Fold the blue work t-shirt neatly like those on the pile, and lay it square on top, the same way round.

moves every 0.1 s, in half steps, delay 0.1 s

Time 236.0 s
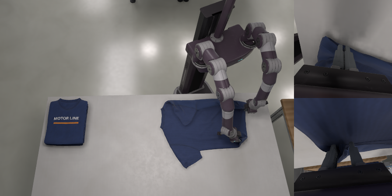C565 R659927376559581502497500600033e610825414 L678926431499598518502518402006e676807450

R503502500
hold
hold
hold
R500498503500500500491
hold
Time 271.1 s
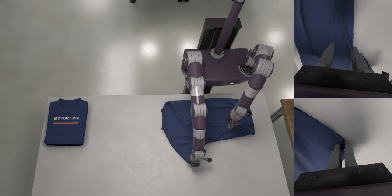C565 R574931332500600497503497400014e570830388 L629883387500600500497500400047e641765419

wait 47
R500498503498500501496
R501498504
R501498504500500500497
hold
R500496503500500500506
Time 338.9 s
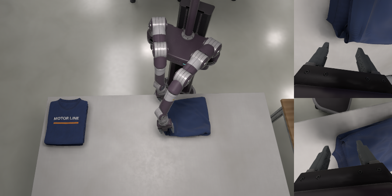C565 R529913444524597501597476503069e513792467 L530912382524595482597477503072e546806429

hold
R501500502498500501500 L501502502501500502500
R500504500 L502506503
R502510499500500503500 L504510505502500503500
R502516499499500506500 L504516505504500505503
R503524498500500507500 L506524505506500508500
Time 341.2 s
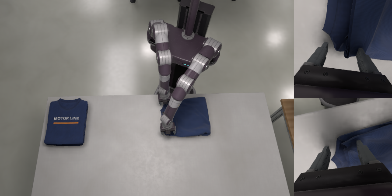C565 R531926441513599500599487503069e520803461 L532926384512599493599488502076e551816424

R500504503 L501504502
R500504503 L500504500
R501506502 L500504500
R501504502 L500504503
R500504503 L501504504
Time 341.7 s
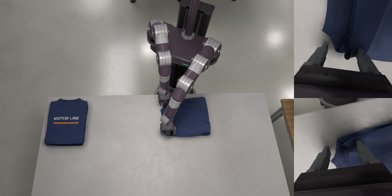C565 R531928441513599500599487503069e520805460 L532928384512599493599488503076e551818424

R500504503 L500504503
R500506503 L500504503
R500506503 L501504502
R500506503 L501504502
R500504500 L501504502
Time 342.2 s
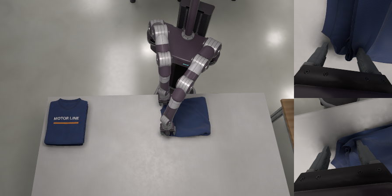C565 R531930441513599500599487503069e520807460 L533930384512599493599488502076e551819424

R501504502 L500504503
R501504502 L500504503
R500506503 L500504503
R500506503 L501506502
R500498503 L501496502
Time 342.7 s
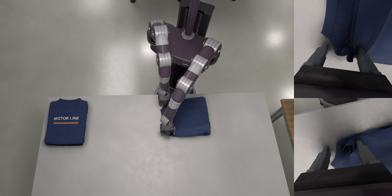C565 R531931441513599500599487503069e520808460 L532931384512599493599488502076e551821425

L501496502
hold
hold
L500498503
hold
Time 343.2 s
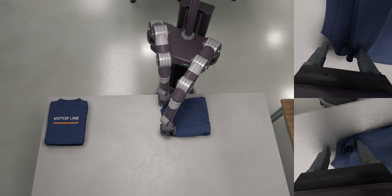C565 R531931441513599500599487503069e520807460 L532931384512599493599488502076e551820425

R501500502501500502495 L501498502500500500497
R501500502500500500500
R504500502500500500496 L504500502502498499493
R504498502500500497500 L504500502
R505500504500500497496 L506498501499500498495
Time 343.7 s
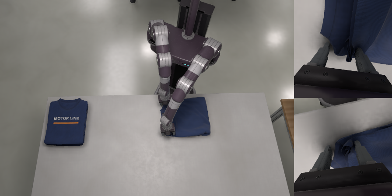C565 R532931441513599500599487503060e520807460 L533931384513599494599488503068e551820424

R505500504 L506498501
R505500504499500498496 L505498504499500498496
R504500502500500497500 L507498502
R504500502500500497495 L507498502500500497495
R506500501500500497500 L507500502500500497500
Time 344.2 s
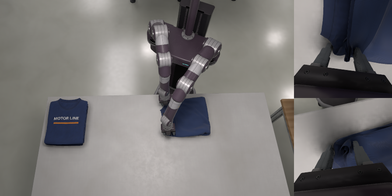C565 R533931441516599501599484503047e520808461 L535931384514599493599486503054e551820424

R506500501500500497496 L505500504500500497495
R505500504499500496500 L507498502499500496500
R505500504499500496496 L507498502499500496495
R504498502499500496500 L507498502499500496500
R504500502499500496495 L507500502499500496495
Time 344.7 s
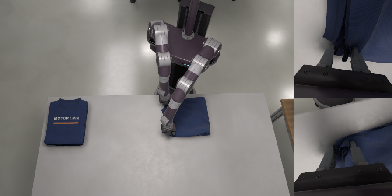C565 R534931441520598501598480503040e519809462 L536931384518598493598482503044e551820424

R507500502499500496500 L506500501499500496500
R507500502501500494496 L504498502499500496495
R505500504501500494500 L504498502499500496500
R504500502500500493496 L506498501500500493495
R504500502500500493500 L507498502500500493500
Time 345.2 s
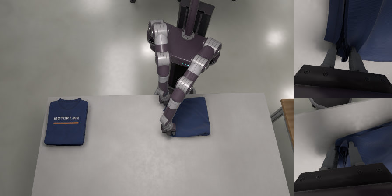C565 R536930441525597501597475503027e518810464 L538931384523597493597477503030e550822425

R504500502501500492495 L507498502500500493495
R507500502500500490500 L507500502500500490500
R507500502500500490495 L506500501499500488495
R507500502500500493500 L507498502499500488500
R504500502501500494495 L507498502499500488494
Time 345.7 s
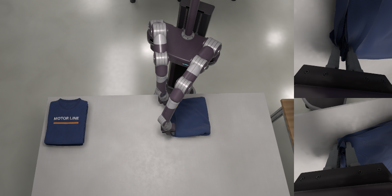C565 R537930441532595501595468503019e516811465 L539931384530595493595470503021e549824426

R505498504 L507498502
R507500502500500500495 L506498501500500497494
R507500502 L507498502
R504500502500500500500 L507498502
hold
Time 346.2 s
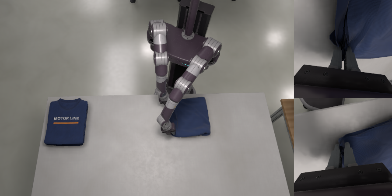C565 R538930441533594501594467503012e516811465 L540930385535594493594466503013e548825426

hold
R501500502500500500494 L500500500498502501494
hold
R501504504 L501500502500500500500
L501500502500500500495
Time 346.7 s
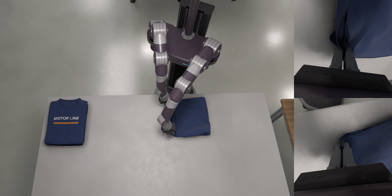C565 R538929441534594501594466503008e516811465 L541930385534594492594466503011e548825426

L500500500500500500495
hold
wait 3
R500502503
R502498503500500503500 L503496500500500503500
R502494503501500504500 L503490500499500506500
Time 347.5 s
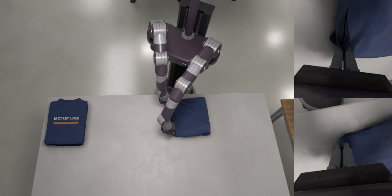C565 R538929441534594501594466503008e516811465 L541930385534594493594466503011e549824426

R504488505500500507500 L504486502499500506500
R505482504500500507500 L506480501500500507500
R507476502499500508500 L506474501502500509500
R507472502499500508500 L506470501502500509500
R507470502500500510500 L504470502502500509500
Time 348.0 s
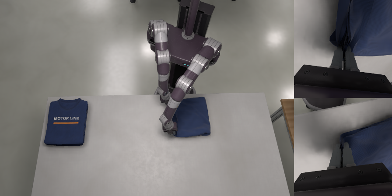C565 R539925441528596501596472503008e519804465 L542925384528596493596472503010e551815424

R507472502500500510500 L506470501500500510500
R507474502500500510500 L506472501500498510500
R506474501499500508500 L507472502502498509500
R507474502500500507500 L506470501502500509500
R507472502502500509500 L506470501502500509500
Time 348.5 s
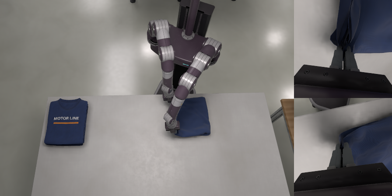C565 R541919441520598500598480502008e523798465 L543919384520598494598480503010e554807424

R507474502500500510500 L504472502502500509500
R507478502500500507500 L504476502500500507500
R504482502499500506500 L504480502499500506500
R502488503501498504500 L501486502501500504500
R500492503 L500492503
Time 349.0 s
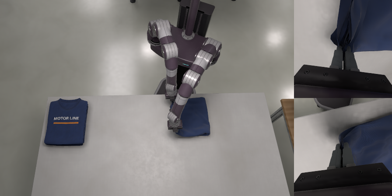C565 R543912441513599500599487502008e528790464 L544912384513599494599487503010e557799423

R500496503
hold
L498498501498500501500
hold
L501496502
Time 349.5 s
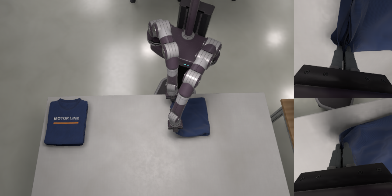C565 R543912441512599501599488503008e528790464 L544912384512599495599488503010e558799423

hold
L500498503
hold
R498498504
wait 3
R501494502500500503500 L501494502
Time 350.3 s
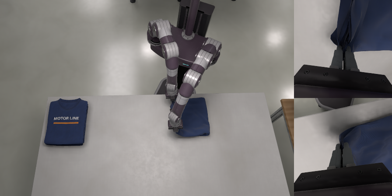C565 R543912441512599501599488503008e528790464 L544912384512599495599488503010e558799423

R502490503 L504488502500498503500
R505480504499500506500 L507478502500498507500
R510470503499498508500 L508470504502498509500
R512460503499496513500 L510458503504498512500
R512452503501498514500 L514450502503496515500
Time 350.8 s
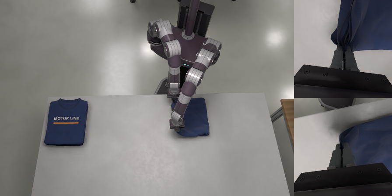C565 R544907442507600500600493504008e531786464 L546907384507600495600493504010e560794423

R510450500499498516500 L514448502503496515500
R507450500499496516500 L512450503503496515500
R501452502499496516500 L512452503503496515500
R498454501499496516500 L511452502502496516500
R498456501499494516500 L510454503502494516500
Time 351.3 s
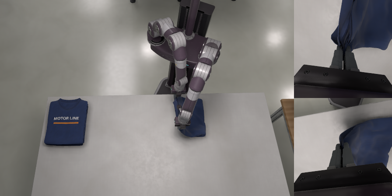C565 R546893441492600499599509507008e537775471 L550893384492600498599508507010e570781425

R496456501499492516500 L510454503502492516500
R493458500499490516500 L511456502499490516500
R489460498496488515500 L511458502496486515500
R485460496496486515500 L511458502498486514500
R482460496496486515500 L511458502498486514500
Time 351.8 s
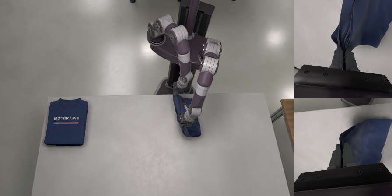C565 R544883441480598495597521515008e538770475 L552883384480598495597521516010e576773428

R479460495499486516500 L508460501498486514500
R476462495499486516500 L508464501498486514500
R475464493496486515500 L506464501496486515500
R475466493496486515500 L503464500496486515500
R475466493496486515500 L501466502498486514500
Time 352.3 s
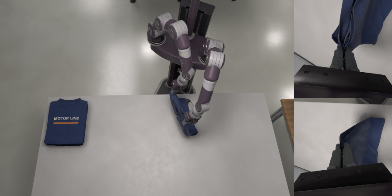C565 R538874438468594490590534526008e537764480 L555873384468594489590534527010e582766432

R475468493495486514500 L500468500497486512500
R476468491495484514500 L497468500494484512500
R473470490494484512500 L496468501494484512500
R473470487494484512500 L497470500494484512500
R472472486494484512500 L497470500494484509500
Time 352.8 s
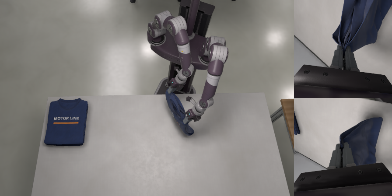C565 R531865435459589479581546537008e534760484 L554865383459589480580546538010e586760438

R469472485494484512500 L497472500494484509500
R468472484493484510500 L496472501494484512500
R468474484493484510500 L496474501494482512500
R468476484494484512500 L496474498493482510500
R466476481494484512500 L496474498494484509500
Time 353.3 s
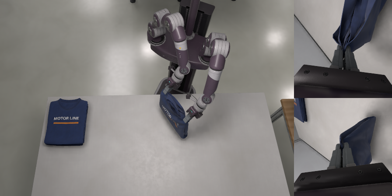C565 R524859430455584469571554545008e531757486 L554859382455584469570554546010e587757442

R467476479494484509500 L496476501494484509500
R466476481494484509500 L494478499494484512500
R464480482493484510500 L494478499493484510500e502492513
R463480480494486509500 L494480499495486506500
R465482479495488506500 L492482499496488505500
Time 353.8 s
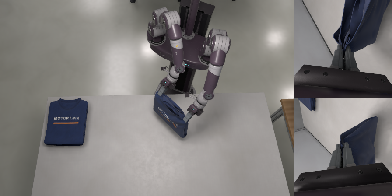C565 R514853423453578458558563552007e526754488 L553853381453578458558563552010e588754448

R462484478495490504500 L486484495496490505500
R460484480497490502500 L480482493497490502500
R459484478497490502500 L476484491497490502500
R458486476495492504500 L472484489495490504500
R458486476495492504500 L469486488495490504500
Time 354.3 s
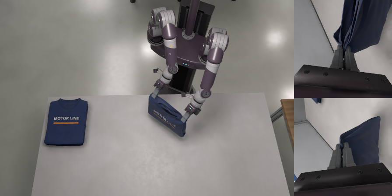C565 R505850417455575452552566555007e521753488 L548850379455575452551566555010e586753450

R457486475495490504500 L466484488497490502500
R457486475495490504500 L465486486497490502500
R457486475497490502500 L464486485495490504500
R455486473497490502500 L462486486495490504500
R455486473495490504500 L462484486495490504500
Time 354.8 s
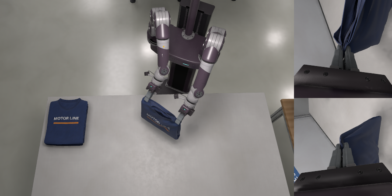C565 R493847410458573446545569557007e514753487 L539847374458573446545569557010e581755451

R458486474495490504500 L464484485495490504500
R460486472495490504500 L465484486496490505500
R460486472495492504500 L468486487498490504500
R459486471495492504500 L469486485497490502500
R460484470495490504500 L471484484495490504500
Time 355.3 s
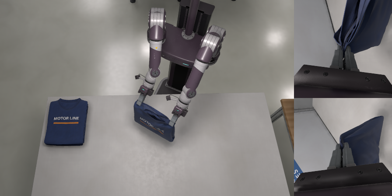C565 R481843401461569440538572558007e506755485 L528844369462570440537571559009e576759452

R463484470495490504500 L472484486495490504500
R464484472495490504500 L475482486495490504500
R465484469495490504500 L475484486494490502500
R466484468494490502500 L477484485494490502500
R466484468494490502500 L477484485495490504500e488532504
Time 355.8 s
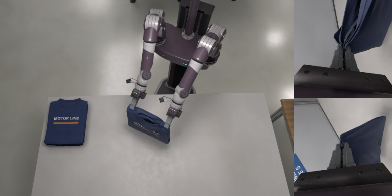C565 R472840393464567435531575559007e502757483 L522841366465567434532574559009e573764453

R471486471497492502500 L479486485495492504500e490528500
R479488478497494502500e490504490 L483488490497494502500e491524502
R487488485497496502500e490502490 L490490493497494502500e494514499
R494494492 L496494498e496510498
R498496497498498501500
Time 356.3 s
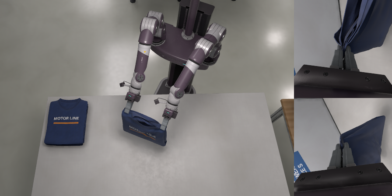C565 R465838387467564431527576559007e497759481 L517838362468565431526576559009e571770454

hold
hold
hold
hold
L501498502
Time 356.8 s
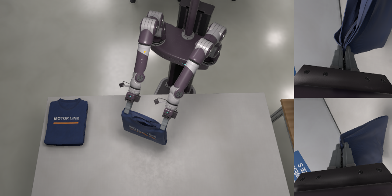C565 R465838386468564430526577558007e497760480 L517838362468564430526576559009e571770454

R502496503
hold
hold
hold
hold
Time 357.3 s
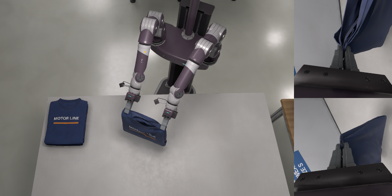C565 R465838386468564430526577558007e497759480 L517838362468564430526576559009e571770454

hold
hold
hold
hold
hold
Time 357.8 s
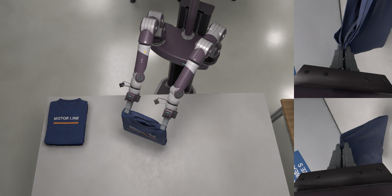C565 R465838386468564430526577558007e497759480 L517838362468564430526576559009e571770454

hold
B500497501
B501492502
L500498503 B502486504
B504480506
B504475508
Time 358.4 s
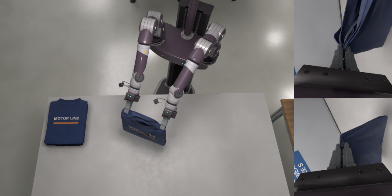C565 R463838386468564430526577559007e492759481 L515838363469564430526577559009e566770455

B505470509
B506464510
B507459512
B507455514
B508451515
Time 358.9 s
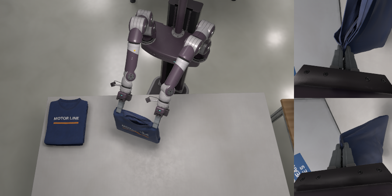C565 R452838387470564429524577560007e479759483 L505838365471564429524577560009e554770459

B509446516
B510442517
B511439518
B511436519
B511433520
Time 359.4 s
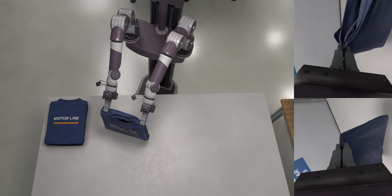C565 R432838388475564427520577561007e454759485 L486838369475564428520577561009e529770466

B512431521
B513429521
B513426522
B513425522
B513425522
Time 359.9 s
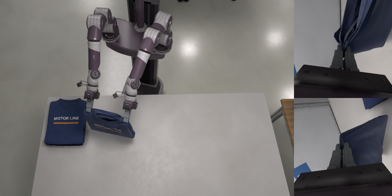C565 R406838388480564426515577562007e420759486 L461838373481564426515577562009e497770473

B513425523
B513425523
B513425522
B513426522
B513427522
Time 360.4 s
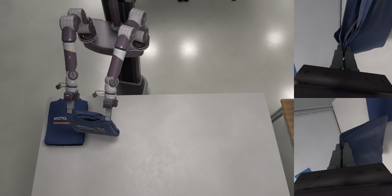C565 R378838385487564424510577563007e385759484 L435838375487564424510577564009e463770477

B513429521
B512431520
B511434520
B511437519
B510440518
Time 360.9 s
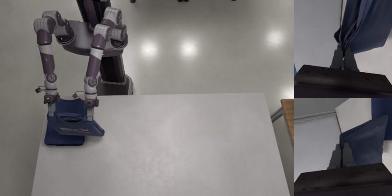C565 R350838379493564424505577564007e346759478 L407838374494564424505577564009e424770479

B509443517
B509447516
B509452514
B507457513
B506461512
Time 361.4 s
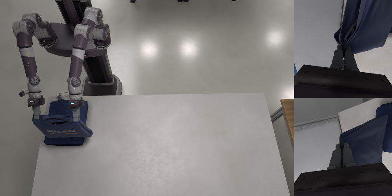C565 R331838374498564423501577564007e322759473 L388838372498564423501577564009e400770478

B506466510
B505471508
B504477507
B503482506
B502488504
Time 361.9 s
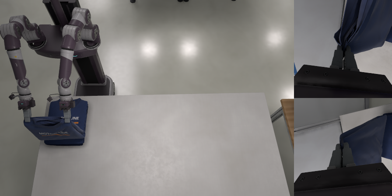C565 R321838371500564423499577564007e310759470 L378838371501564423499577564009e388770477

B501494502
hold
hold
hold
hold
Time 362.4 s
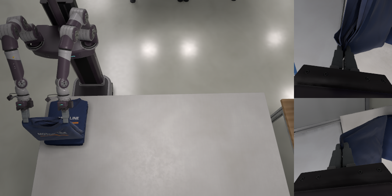C565 R320838370501564423499577564007e308759469 L377838371501564423499577564009e386770477

hold
hold
hold
hold
hold
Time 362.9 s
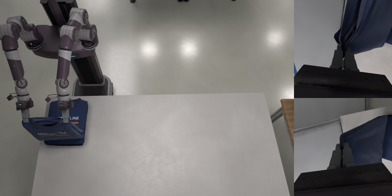C565 R320838370501564423499577564007e308759469 L377838371501564423499577564009e386770477

hold
R500498500 L500498500
R499498496 L499498496
R499498488 L499498488
R499498481 L499498481
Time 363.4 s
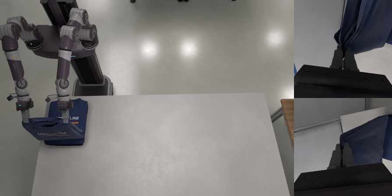C565 R320838369501564423499577564007e308760469 L377838370501564424499576564009e386770476

R499500471 L500498473
R499500466 L499498468
R498500464 L499500466
R498500464499500498500 L499498466
R500500463 L499500466
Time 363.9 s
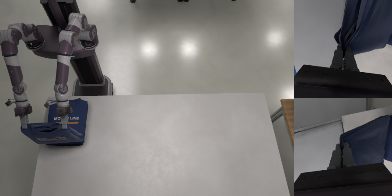C565 R319839360501565424499576565007e309763461 L377839360501565424499576565009e385772467

R502502462 L501502464
R502506459 L503508463
R502512462498500501500 L503512463
R501516474 L502518476500502500500
R500520490 L500520493
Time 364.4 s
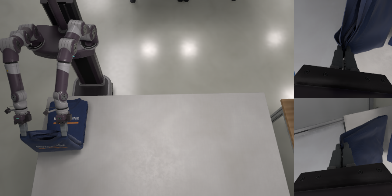C565 R320842350500565424499576565007e309771454 L377842350501565424499576565009e385777458

R500526510500498500500 L500524510500500500500
R498530524503500500500 L499530523
R498528531503500500500 L499528528503498500500
R501522534503500500500 L497522530
R500518540503500500500e499492508 L498516534503500500500
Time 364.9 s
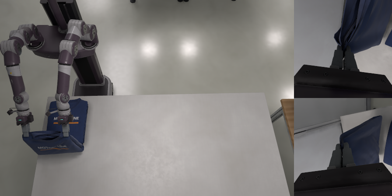C565 R320849353501566425499575566007e309772453 L377849354501566425499575566009e385780459

R498516544503500500500e500488510 L500512540503500500500
R497514547503500500500 L499508543
R497512547503500500500 L498510544503500500500
R498512544503500500500 L498512544504500502500
R496514542503500500500 L498514541504498502500
